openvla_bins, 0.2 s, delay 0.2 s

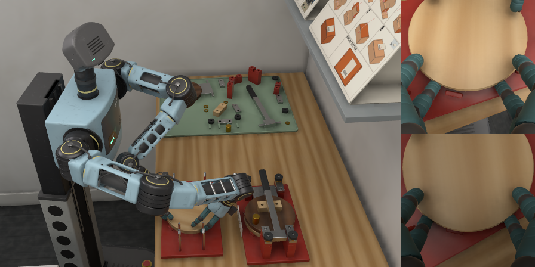R 19 278 1634, -47 52 71, 44 -57 70, 99, tips 19 -58 131, 19 58 131, -19 53 132, -19 -53 132. L -100 249 1667, 64 69 33, -27 60 -75, 100, tips 19 57 131, 19 -58 131, -19 -43 133, -19 43 133. Base. Camera 1282, 0 -78 -63

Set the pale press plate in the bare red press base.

128 117 119 128 128 128 227 128 128 128 128 128 128 128 131 128 128 126 128 128 117 119 128 128 128 227 128 128 128 128 128 128 128 122 129 128 134 129 128 128 128
